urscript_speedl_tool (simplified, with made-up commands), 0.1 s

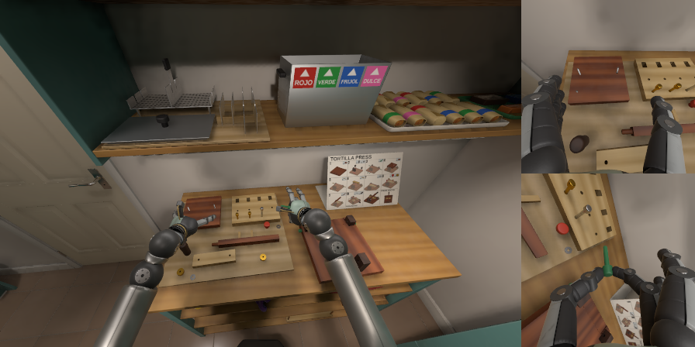R 128 598 461, -16 66 73, 15 -72 68, 8, tips 0 -14 144, 23 78 145, 0 12 146, -23 79 145. L -272 610 422, -2 60 80, 100 2 1, 126, tips 0 75 145, 23 -74 146, 0 -74 147, -23 -74 146. Base. Head 0 41. Camera 797, 0 66 75, 100 0 0

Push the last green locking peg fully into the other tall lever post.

right: speedl(in_tool([-0.108, -0.032, -0.100, -0.26, -0.08, 0.91]), a=5)
right: rq_move(255)
right: set_thumb([0.000, 0.000, 0.000])
right: set_index([0.000, 0.000, 0.000])
right: set_middle([0.000, 0.000, 0.000])
right: set_ring([0.000, 0.000, 0.000])
left: speedl(in_tool([0.000, 0.000, 0.000, 0.00, 0.00, 0.00]), a=5)
left: rq_move(1)
left: set_thumb([0.000, 0.000, 0.000])
left: set_index([0.000, 0.000, 0.000])
left: set_middle([0.000, 0.000, 0.000])
left: set_ring([0.000, 0.000, 0.000])
set_base([0.000, 0.000, 0.00])
set_head([0.00, 0.00])
